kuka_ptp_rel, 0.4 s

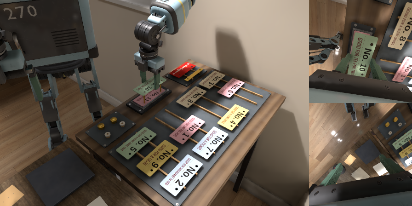R joints 98 27 -82 106 -95 96 -101, 424 -80 254, 0 0 -100, 0 100 0, 110. L joints 45 80 -68 139 55 -73 2, 238 334 83, 0 1 -100, 87 50 0, 57. Torso joints 488. Base. Camera 976 110 627, -73 24 -64, 32 95 -2

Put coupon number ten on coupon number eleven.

R: PTP_REL {A1 0.00, A2 0.04, A3 0.01, A4 0.08, A5 0.00, A6 0.00, A7 0.05}
L: PTP_REL {A1 -1.25, A2 -0.34, A3 -0.95, A4 -0.13, A5 -2.11, A6 0.89, A7 0.85}
L: GRIP(51.1)
